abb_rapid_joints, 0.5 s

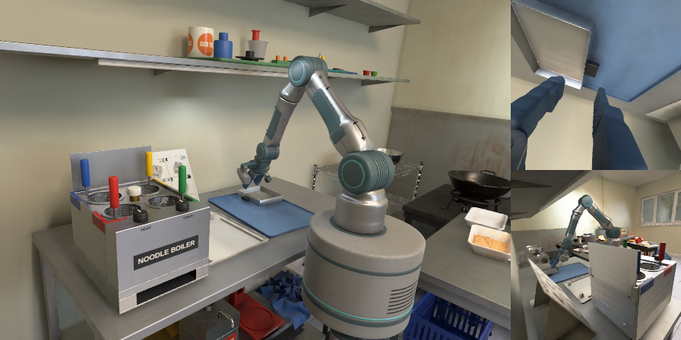R joints -4 41 114 5 -13 -11, 674 38 103, 62 2 -79, -14 99 -8, 51. Torso joints 197. Base. Camera -630 805 602, 82 -51 -27, -51 -86 6
MoveAbsJ [-3.8,40.9,114.1,5.2,-13.3,-11.2], vmax, fine, tool0;
g_MoveTo 50.5;
Set_torso [196.5];
Set_base [0.0,0.0,0.0];

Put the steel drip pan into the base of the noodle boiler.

MoveAbsJ [-3.5,47.6,110.7,3.6,-16.4,-9.8], vmax, fine, tool0;
Set_base [0.0,-0.1,0.0];
